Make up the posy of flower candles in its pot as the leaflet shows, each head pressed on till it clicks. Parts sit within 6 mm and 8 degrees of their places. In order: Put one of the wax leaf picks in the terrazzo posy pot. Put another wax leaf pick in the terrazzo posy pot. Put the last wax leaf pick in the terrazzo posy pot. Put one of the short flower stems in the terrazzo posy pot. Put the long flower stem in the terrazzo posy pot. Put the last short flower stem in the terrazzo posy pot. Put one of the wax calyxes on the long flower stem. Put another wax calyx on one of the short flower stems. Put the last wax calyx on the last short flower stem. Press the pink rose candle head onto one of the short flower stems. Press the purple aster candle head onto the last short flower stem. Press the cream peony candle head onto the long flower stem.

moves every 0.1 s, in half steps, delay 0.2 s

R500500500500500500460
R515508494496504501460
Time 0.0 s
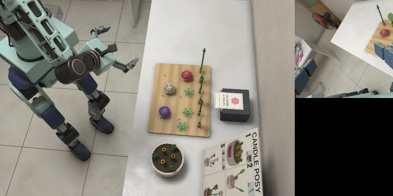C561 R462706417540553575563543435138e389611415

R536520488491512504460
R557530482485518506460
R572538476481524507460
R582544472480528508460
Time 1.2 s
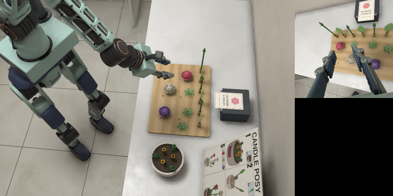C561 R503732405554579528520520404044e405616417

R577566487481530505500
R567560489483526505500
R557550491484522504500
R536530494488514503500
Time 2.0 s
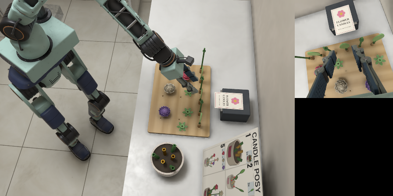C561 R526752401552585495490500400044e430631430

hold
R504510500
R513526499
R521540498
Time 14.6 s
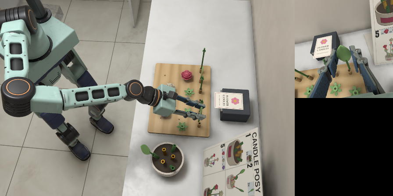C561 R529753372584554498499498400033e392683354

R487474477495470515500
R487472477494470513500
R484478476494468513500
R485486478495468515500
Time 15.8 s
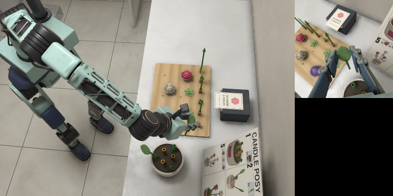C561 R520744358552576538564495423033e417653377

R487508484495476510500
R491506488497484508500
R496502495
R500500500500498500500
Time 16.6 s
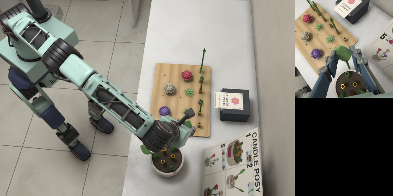C561 R516746354533583545581500441033e426669376

R480516504
R482516503498498501500
R487514501
R492512497
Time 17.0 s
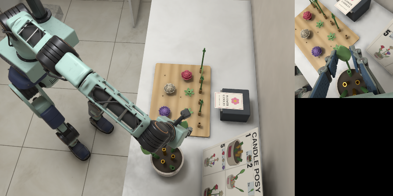C561 R513749354533583544581499441033e424665376

R496512495
R496514495
R495516493
R493518494
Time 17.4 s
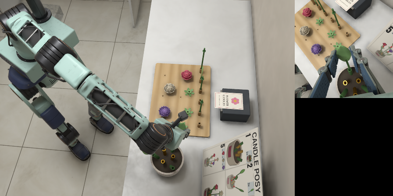C561 R512751354533583544581499441033e423665375

R496512495
R499504498
hold
hold
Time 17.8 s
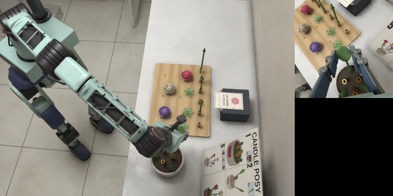C561 R511754352533583544581499441033e423667374

R496512495
R494522491
R494526490
R494522491
R495514493
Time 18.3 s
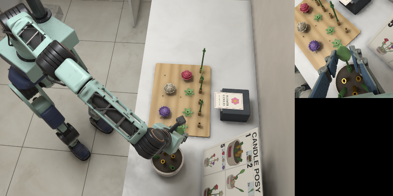C561 R510756352533584544581499441033e423669374

hold
hold
R497508497499500503515
hold
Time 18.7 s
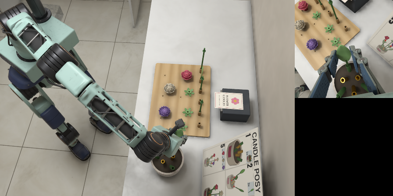C561 R509759351533583545581499442033e423670373

hold
hold
hold
hold
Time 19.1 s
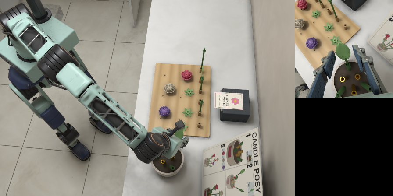C561 R509760350532584544581500441048e423671373

R494484491
R488468485
R485454484499504498500
R489450494500510496500
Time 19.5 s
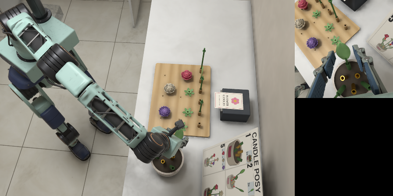C561 R508758349532584544581500441048e423670373

R506466526502518493500
R525488559500526489500
R532502576499530487500
R531506580499532487500
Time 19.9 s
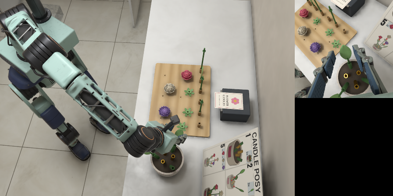C561 R507750350538583542576497435048e418659374

R531508580500532489500
R533510584502532489500
R529512585502532489500
R526514589505532490500
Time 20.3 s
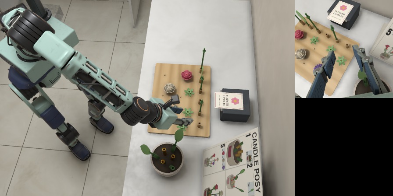C561 R515751369556578529556490418048e413644380

R525516591505532490500
R523520592505532490500
R520520595507530491500e478578427
R519516593507530491500e493598432
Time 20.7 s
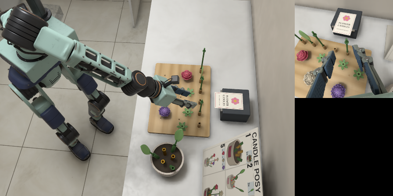C561 R521754389567572516533489406048e410642380

R521514593508530488500e515606451
R520514591508530488500e537600475
R519516592508530488500
R517516588507528491500
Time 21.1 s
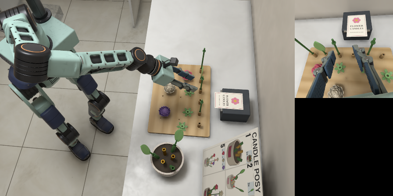C561 R524758410574567504511493401048e409660367

R514516574508522493500
R510512554504516494500
R505506528502510495500
hold
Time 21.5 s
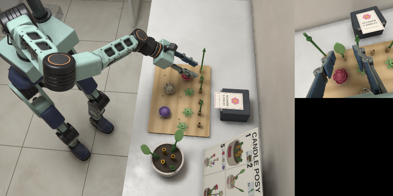C561 R527761426577563494493498400048e422677370

R500500500500500500500
hold
hold
R512512497500500500495
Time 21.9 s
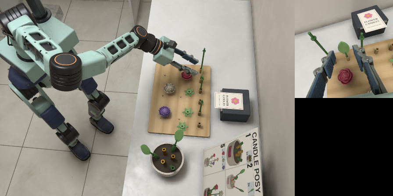C561 R528761430578561491489499401048e426680372

R525522497
R533528498501498502500
R533526496
R526520496
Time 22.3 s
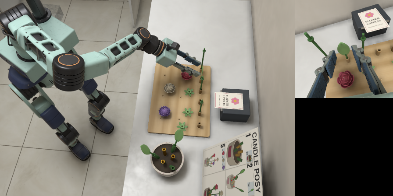C561 R531764429578562491488499401043e427682373

R519516499
R511508500
hold
hold
